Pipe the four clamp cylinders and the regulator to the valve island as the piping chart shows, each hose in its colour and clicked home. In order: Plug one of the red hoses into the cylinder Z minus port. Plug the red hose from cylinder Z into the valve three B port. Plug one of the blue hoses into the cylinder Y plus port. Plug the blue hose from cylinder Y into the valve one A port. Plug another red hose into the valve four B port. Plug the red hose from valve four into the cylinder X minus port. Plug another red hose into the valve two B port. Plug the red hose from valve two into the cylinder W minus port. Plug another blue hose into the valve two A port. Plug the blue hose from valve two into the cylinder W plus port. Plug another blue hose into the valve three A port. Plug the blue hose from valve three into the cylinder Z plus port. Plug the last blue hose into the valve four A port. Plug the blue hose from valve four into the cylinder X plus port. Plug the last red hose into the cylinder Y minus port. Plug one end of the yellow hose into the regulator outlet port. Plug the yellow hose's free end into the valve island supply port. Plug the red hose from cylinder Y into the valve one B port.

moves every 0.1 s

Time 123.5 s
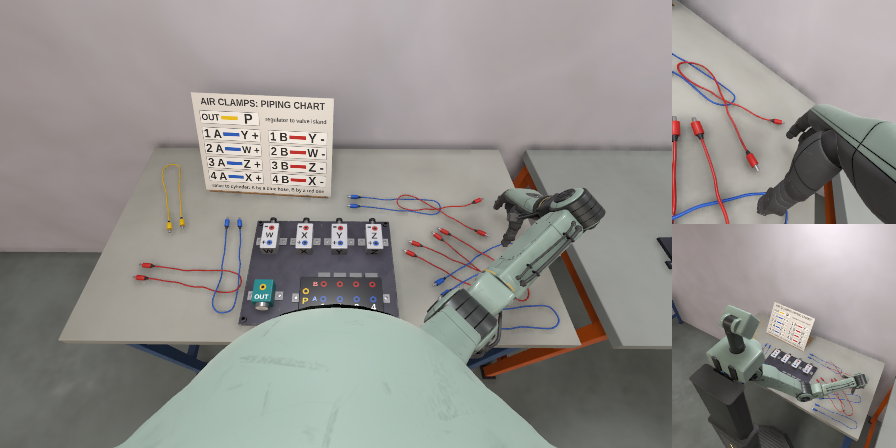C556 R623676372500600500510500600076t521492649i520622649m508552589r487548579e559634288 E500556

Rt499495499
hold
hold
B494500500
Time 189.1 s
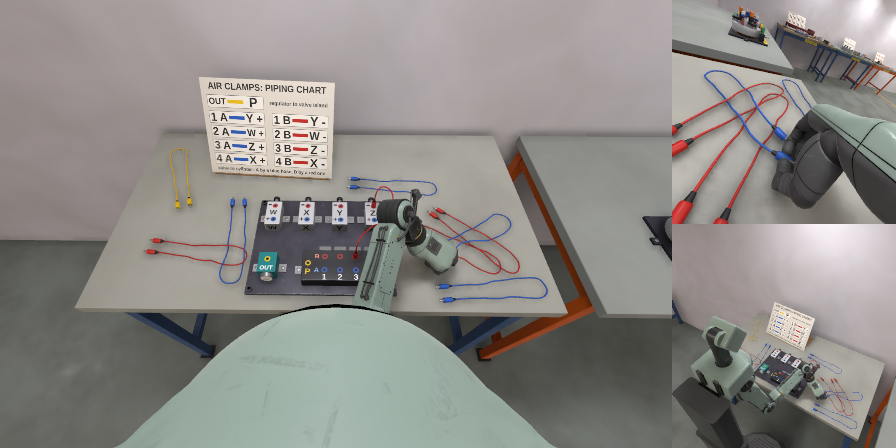C556 R574693352514597522585500447000t523541627i525568629m508553584r487549575e512658273 E500556

R500496500t501509497i502492497m500500496r500500497
R500490500i502491496m500500496r500501497
R500483500
R500482500t501509496i501490495m500500497r500501497
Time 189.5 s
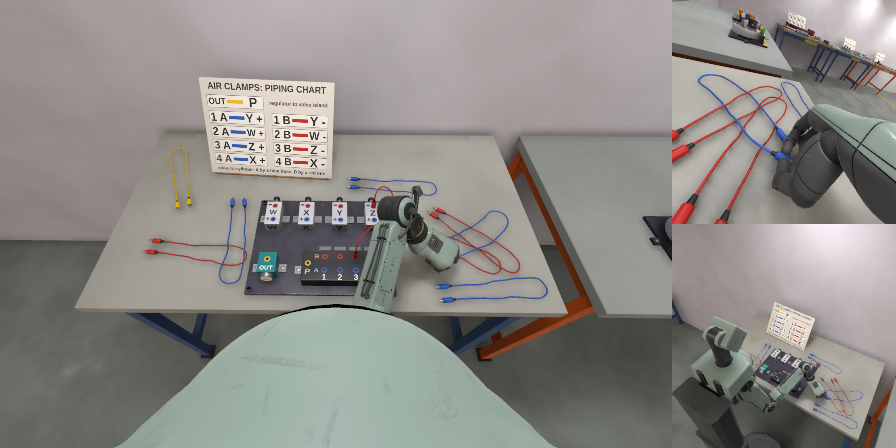C556 R574690352514597522585500447000t523542628i525568630m508553579r487549571e513657273 E500556

R500487500
R500493500m500501498r500501498
hold
Rm500501499r500502499
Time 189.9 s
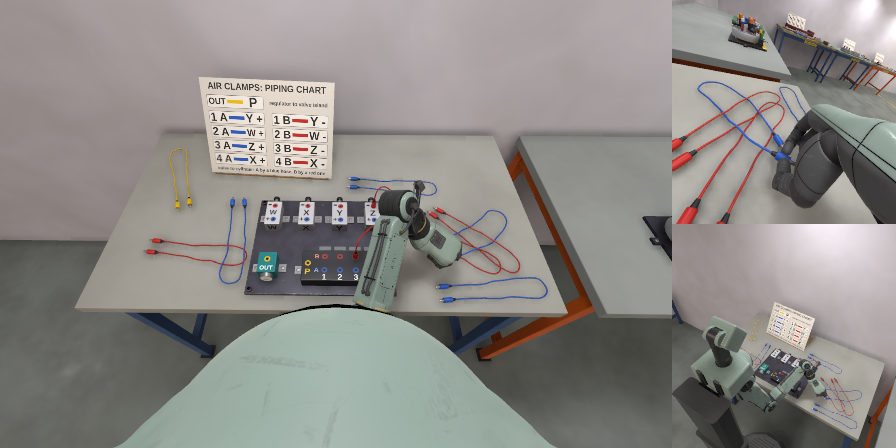C556 R574684352514597522585500447000t522542628i525568631m508554576r487551568e513657275 E500556

R500500500
hold
hold
R500498500500497500500
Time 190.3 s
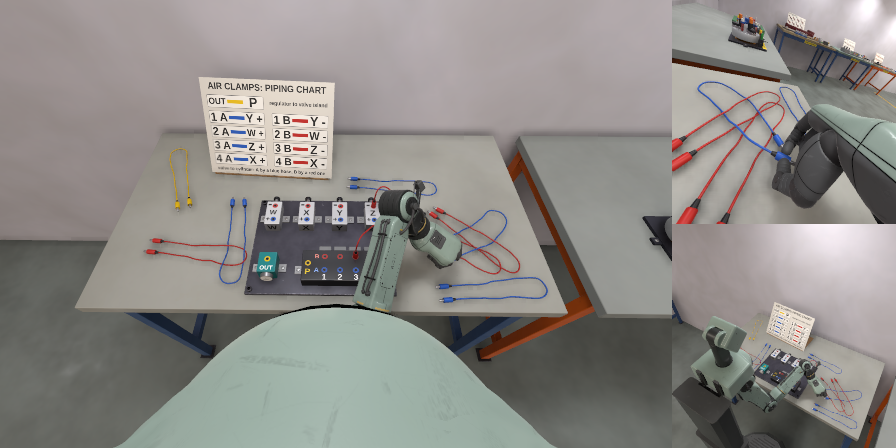C556 R574684352514597522585500447000t522542628i525568631m508554576r487552568e513657275 E500556

R501495500500494500500
R502491502500490500500
R504487505500486500500
R507483509500481500500
